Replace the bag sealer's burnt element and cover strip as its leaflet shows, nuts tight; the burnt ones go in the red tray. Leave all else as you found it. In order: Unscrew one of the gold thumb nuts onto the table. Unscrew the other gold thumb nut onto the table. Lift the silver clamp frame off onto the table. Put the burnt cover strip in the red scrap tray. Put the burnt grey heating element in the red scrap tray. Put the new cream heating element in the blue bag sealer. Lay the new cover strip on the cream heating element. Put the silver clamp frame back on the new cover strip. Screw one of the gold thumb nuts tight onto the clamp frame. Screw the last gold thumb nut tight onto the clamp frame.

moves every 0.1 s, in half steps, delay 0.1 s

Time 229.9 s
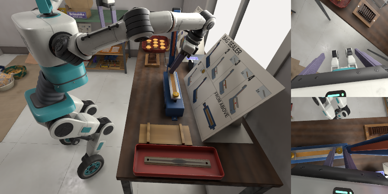C541 R539601422462592511527500596032e500534378 L450574496500600500566500425128e388518537

R500500500500508500500
R500500500500518500500
R502500500500550498500
R502500500500586498500
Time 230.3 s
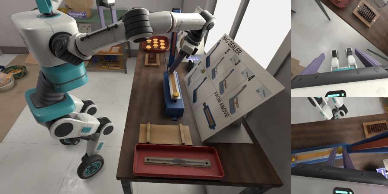C541 R539601422464592515538500592025e499533376 L450574496500600500567500425128e388518537

R502500502500604500500
R502500502500608502500
R504500500500606502500
R504500500502606502500
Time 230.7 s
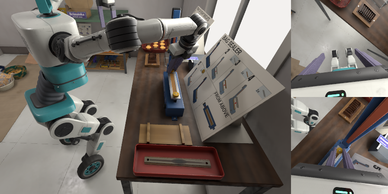C541 R540601422486592535592500539024e490534357 L450574496500600500566500425128e388518537

R504500502502606502500e446484450
R504500502500606502500
R504500500500606502500
R504500500500602500500
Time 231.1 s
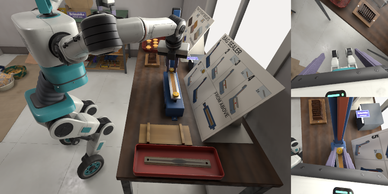C541 R540601422516592536592500461024e479530346 L449574496500600500566500425128e388518537

R504500500500566500500
R502500500500524500500
hold
hold
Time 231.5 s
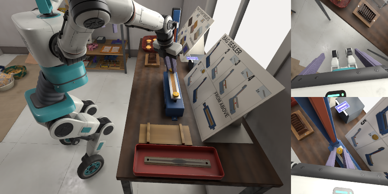C541 R540601422529592527570499428024e472515352 L450574496500600500567500425128e388518537

R504500500500540502500
R504500500500572502500e477418591
R504500500500552500500
R502500500500518500500
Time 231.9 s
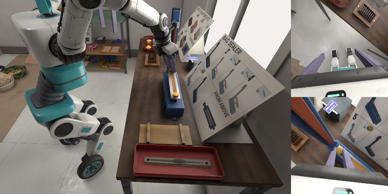C541 R541601422535592517544500410024e470507362 L449574496500600500567500425128e388518536

hold
hold
hold
R502500500500526500500e503492518
R502500500500546500500e505488530
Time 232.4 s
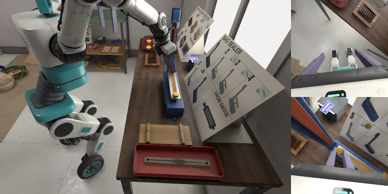C541 R541601422536592515539500408024e469503367 L450574496500600500567500425128e388518537

R502500500500534500500
hold
hold
hold
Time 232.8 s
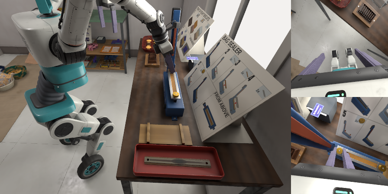C541 R541601422538592508520500402024e469502370 L450574496500600500566500425128e388518537

hold
R502500500500500500510e506508490
R502500500500498500509e507514482
R502500500500492500500e507518474
R500500500500482500500e509524462
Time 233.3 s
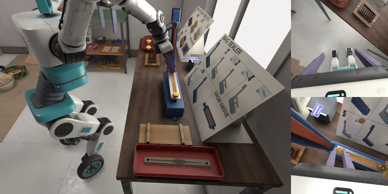C541 R541601422538592508520500402033e470504368 L450574496500600500567500425128e388518537

R500500502500454500500
R500500502500424500500
R498502502500410500500
R498502502500410500500
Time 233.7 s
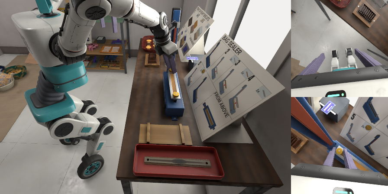C541 R541601422533592520552500414033e473514354 L450574496500600500566500425128e387518537

R498502502500410500500
R498500500500416500500
R498500500500448500500
R498502500498480500500
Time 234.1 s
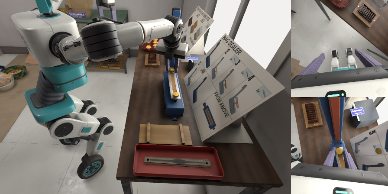C541 R541601422514592537593500464033e479535343 L450574496500600500567500425128e387518537

R500500500
hold
R500500500500502500483
R500498500
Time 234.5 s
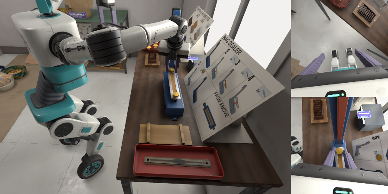C541 R540601422510592537596500473033e481537344 L450574496500600500567500425128e387518537

R500498500500504500500
R500500500500508500500
R502500500500516498500
R502500500500528500500
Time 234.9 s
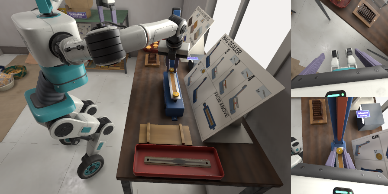C541 R540601422511592537595500470025e480536343 L450574496500600500567500425128e388518537

R502500500500534500500
R502500500500522500500
hold
hold
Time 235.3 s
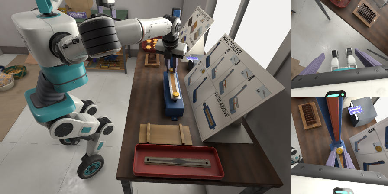C541 R540601422519592534588500452024e478531344 L449574496500600500567500425128e388518537

R502500498500538500500
R502500498500572500500
R502500498500554498500
R500500498500520500500
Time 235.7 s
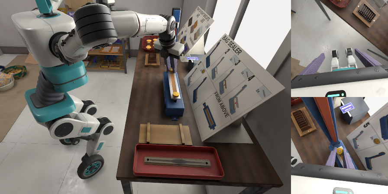C541 R541601422527592528572500431024e475523347 L449574496500600500566500425128e388518537

hold
R500500500
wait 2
R500500498500502500510
R500500498500502500509
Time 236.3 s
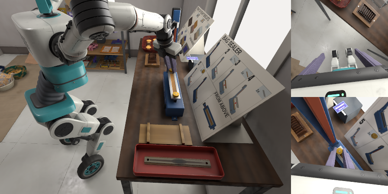C541 R541601422530592526566500425024e474521349 L450574496500600500566500425128e388518537

hold
R500500500
R500498502
R500494500
